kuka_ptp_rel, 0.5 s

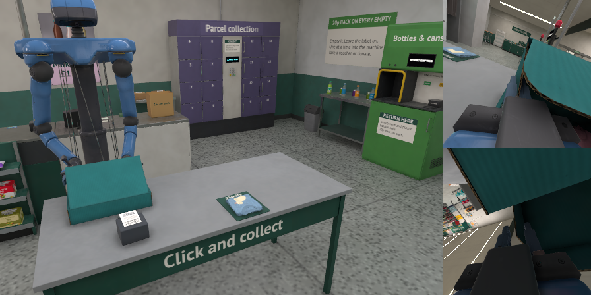R joints -33 -25 86 -115 -49 -42, 418 -177 145, 98 -18 -3, 18 97 18, 32. L joints -21 -17 77 -135 -44 153, 475 181 148, 99 15 7, 13 -98 18, 7. Torso joints 837. Base. Camera 2018 -93 830, -84 43 -34, 46 89 -1

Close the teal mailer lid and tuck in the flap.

R: PTP_REL {A1 10.44, A2 -8.16, A3 15.29, A4 13.52, A5 12.53, A6 -6.85}
R: GRIP(35.8)
L: PTP_REL {A1 0.04, A2 -0.01, A3 0.00, A4 -0.05, A5 0.02, A6 0.05}
L: GRIP(4.5)
